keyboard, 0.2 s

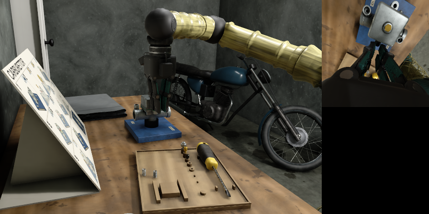R -2 236 820, 0 100 0, 90 0 45, 12. Camera 1164, 0 28 96, 100 -1 0

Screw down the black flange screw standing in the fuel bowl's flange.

> d3 w1 q8 x12
